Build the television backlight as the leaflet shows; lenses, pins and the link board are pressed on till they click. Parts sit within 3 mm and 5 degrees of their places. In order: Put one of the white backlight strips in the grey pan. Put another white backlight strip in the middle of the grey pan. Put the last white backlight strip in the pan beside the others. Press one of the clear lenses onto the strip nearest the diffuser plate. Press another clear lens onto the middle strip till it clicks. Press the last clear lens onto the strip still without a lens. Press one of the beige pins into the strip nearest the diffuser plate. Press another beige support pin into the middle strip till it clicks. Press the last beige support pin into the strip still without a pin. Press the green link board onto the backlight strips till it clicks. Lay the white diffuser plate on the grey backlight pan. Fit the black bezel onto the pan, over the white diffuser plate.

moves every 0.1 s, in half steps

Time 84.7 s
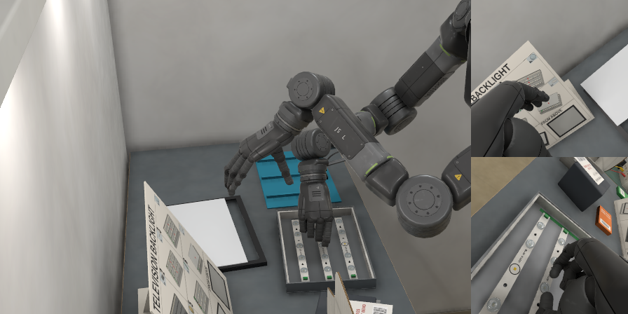C527 R537750628500600503503503400010t518529606i518565608m507543571r490540562l478540557e588705704 L502693596500600500600500509096t515512623i521394624m504394625r487393622l472396602e573679545

R499442510500502500500r500500502l500500502
R493430538500508500500m500500503r500500502l500500502
R484436577500520500500l501499502
R478456615500528500500r500500502l501500501
R474476634500532500500r500500502l501500501
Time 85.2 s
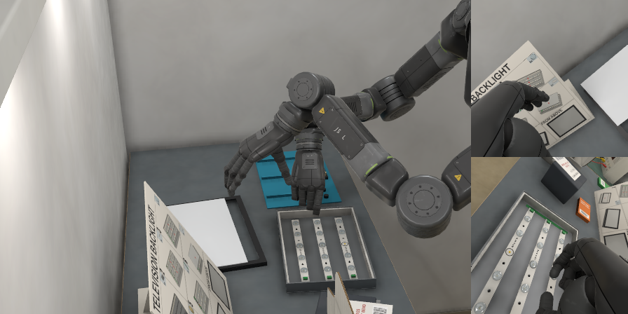C527 R533737644500600503489503401010t518529606i518565608m506543574r490540565l479539559e589701715 L502693596500600500600500509096t515512623i521394624m504394625r487393622l472396602e573679545

R474490640500532500500
R472496640500534500500
R472498638500532500500
R472500638500534500500
R472498638500534500500
